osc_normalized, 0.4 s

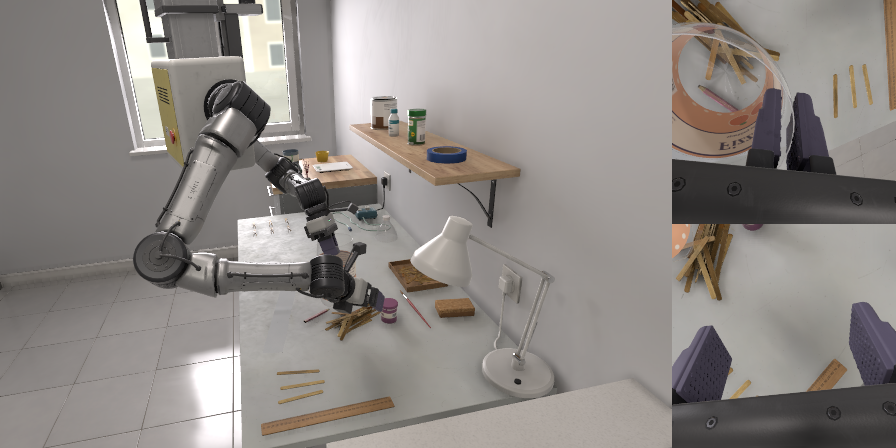R 205 -459 229, 64 31 -70, 53 -84 12, 94. L 249 -240 260, 14 -39 -91, -69 -69 20, 9. Base. Camera -263 -1235 791, 44 82 -37, 87 -48 -4

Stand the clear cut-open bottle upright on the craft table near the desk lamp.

[0.000, 0.000, 0.000, 0.000, 0.000, 0.000, -1.00, 0.000, 0.000, 0.000, 0.000, 0.000, 0.000, 0.83, -0.210, -0.688, 0.091]
